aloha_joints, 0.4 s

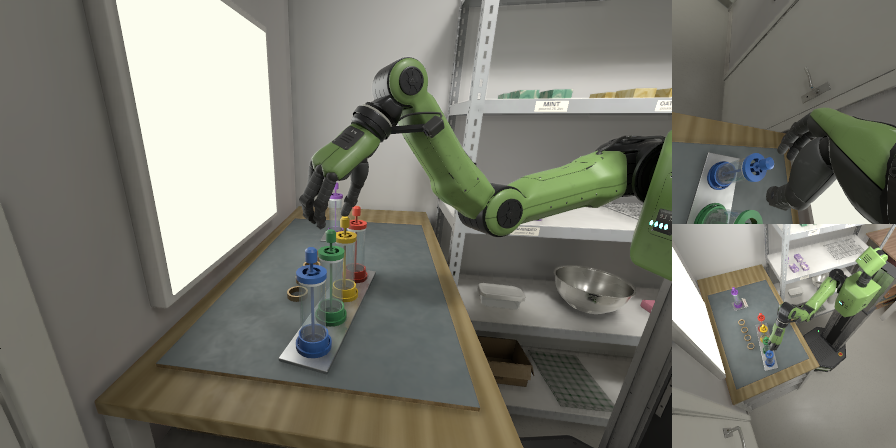R joints 74 -13 68 -104 -35, 693 -31 269, 17 -25 -95, 76 65 -4, 45, tips 15 17 124, 23 77 125, 6 77 125, -10 40 66. Torso joints 599. Base. Camera 713 442 412, -5 -95 -32, -100 5 0
[1.284, -0.234, 1.193, -1.815, -0.615, 0.46, 0.015, 0.017, 0.124, 0.023, 0.077, 0.125, 0.006, 0.077, 0.125, -0.010, 0.040, 0.066, 0.599, 0.000, 0.000, 0.000]

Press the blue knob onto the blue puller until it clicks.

[1.283, -0.236, 1.277, -1.920, -0.617, 0.46, 0.015, 0.017, 0.124, 0.023, 0.076, 0.125, 0.006, 0.077, 0.125, -0.010, 0.040, 0.065, 0.599, 0.000, 0.000, 0.000]
